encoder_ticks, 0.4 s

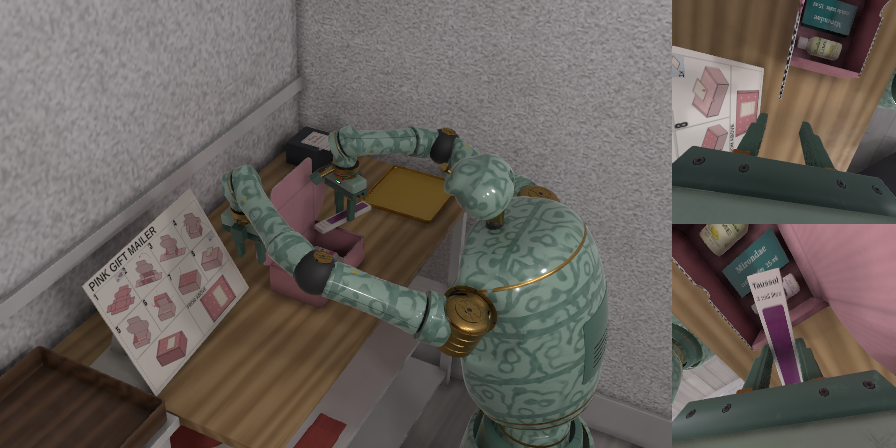R joints 117 25 -81 82 143 -131 35, 600 -130 929, 0 -1 -100, 94 -34 0, 32. L joints 129 23 -97 54 152 -122 -17, 674 197 980, 0 -11 -99, -100 0 0, 45. Torso joints 146. Base. Camera -323 1626 2276, 39 -72 -57, -88 -48 1
3380,2338,1129,2983,3675,559,2450,32,3517,2314,945,2657,3775,661,1858,45,146,0,0,2048

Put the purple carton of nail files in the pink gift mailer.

3343,2108,1190,2788,3611,525,2279,27,3516,2314,945,2658,3775,662,1858,45,146,0,0,2048
